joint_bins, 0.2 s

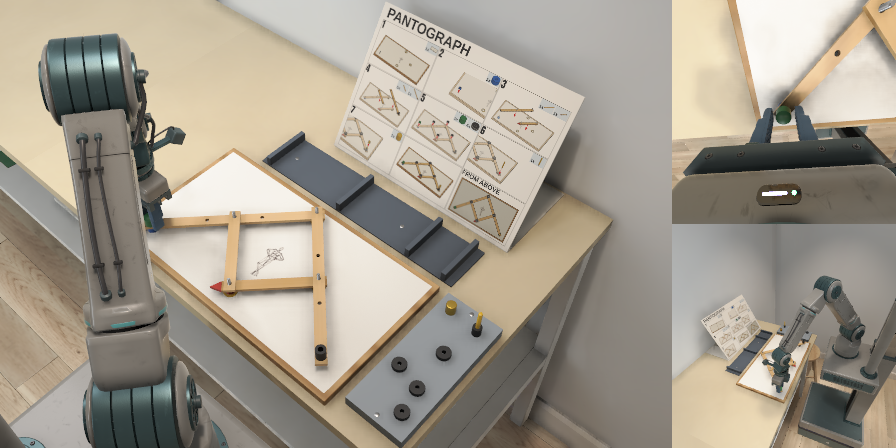R joints -49 36 6 108 -7 36 61, 352 396 848, 0 0 -100, -3 -100 0, 31. Torso joints 497. Camera -96 -452 1853, 49 44 -76, 65 -76 -2

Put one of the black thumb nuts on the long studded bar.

133 118 130 133 129 134 122 72 128
